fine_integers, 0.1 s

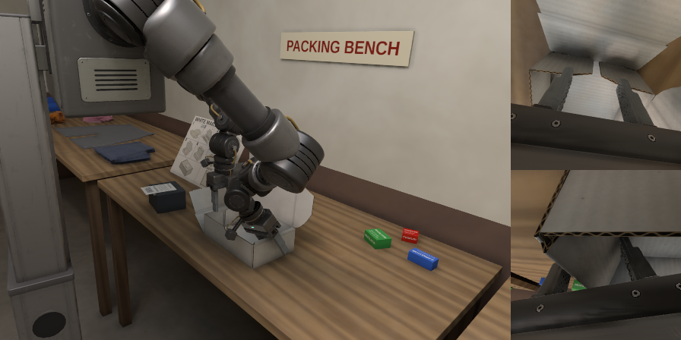R 463 -105 40, 52 -16 -84, -13 95 -27, 61. L 421 141 84, 1 0 -100, 99 14 1, 59. Base. Camera -97 -848 583, 51 80 -32, 85 -53 4
46315,-10456,3989,-2713,25843,-3082,6112,42119,14076,8444,20531,23692,90,5857,0,0,0

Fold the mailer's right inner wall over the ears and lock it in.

46426,-10497,3727,-2713,25845,-3081,2113,42016,14187,7169,20569,23740,19,6192,-3,0,5
